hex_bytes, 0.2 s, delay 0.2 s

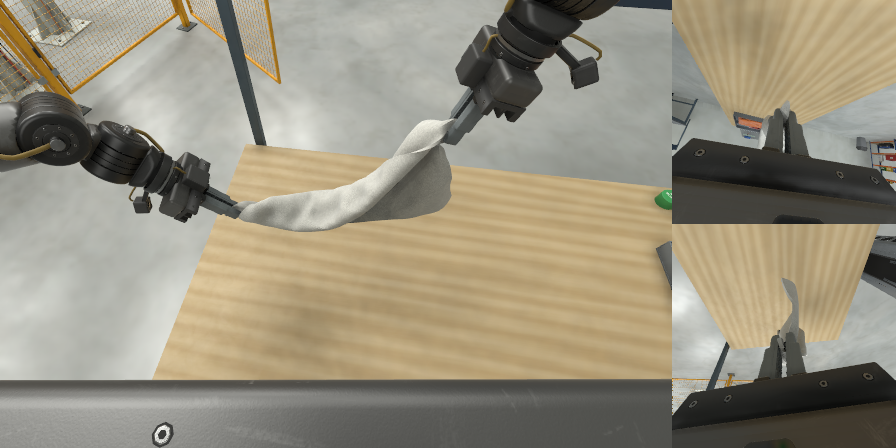R 167 330 362, -28 96 0, 1 0 -100, 7. L -197 525 360, 68 74 0, 0 0 100, 5. Base. Head 0 58. Camera 822, 0 85 53, 100 0 0

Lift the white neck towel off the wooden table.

776803795801875801EDD83D80795C7FE757818FFF800800800800800
